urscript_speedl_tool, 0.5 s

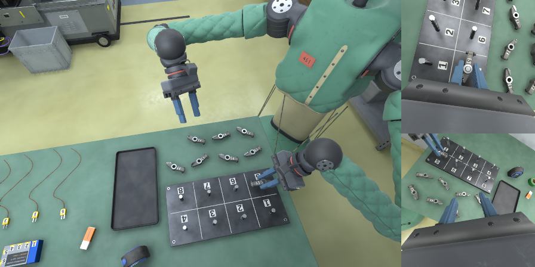R -41 521 383, 24 74 -63, -67 -35 -65, 50. L 197 673 223, -57 82 -8, -15 0 99, 21. Camera 723, -1 85 52, 100 1 0

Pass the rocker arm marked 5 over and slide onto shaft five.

speedl(in_tool([0.000, 0.000, 0.000, 0.00, 0.00, 0.00]), a=5) # right
rq_move(139) # right
speedl(in_tool([-0.014, 0.000, 0.019, 0.00, 0.00, 0.00]), a=5) # left
rq_move(255) # left
